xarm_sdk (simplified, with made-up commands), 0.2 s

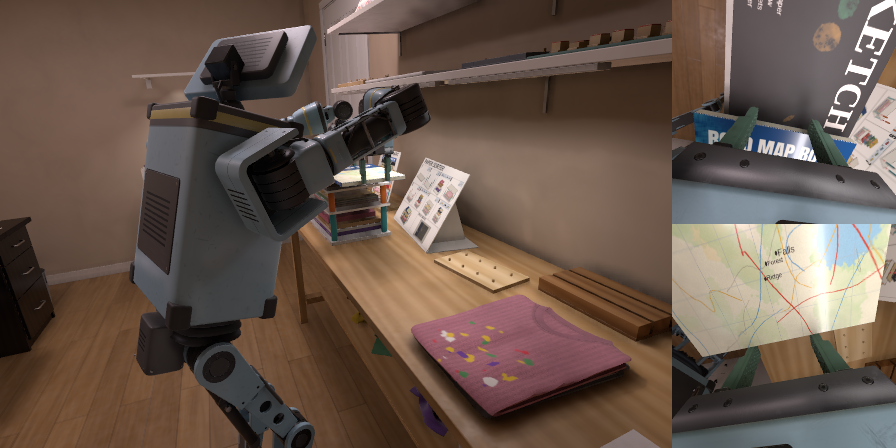R 504 -50 286, -4 -6 -100, 92 -38 -2, 70. L 621 231 285, 1 5 -100, 92 -38 -1, 70. Base. Camera -353 -893 535, 60 74 -31, 76 -64 -7
right.set_servo_cartesian([504.0, -49.5, 286.3, -179.0, 4.2, 67.6])
right.set_gripper_position(540)
left.set_servo_cartesian([620.7, 231.5, 284.7, -179.5, -3.2, 67.5])
left.set_gripper_position(544)
base.move(0.0, 0.0, 0.0)

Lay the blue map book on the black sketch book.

right.set_servo_cartesian([521.5, 5.1, 287.9, -179.6, 1.4, 67.4])
left.set_servo_cartesian([633.1, 258.7, 285.4, -179.1, -1.1, 66.0])
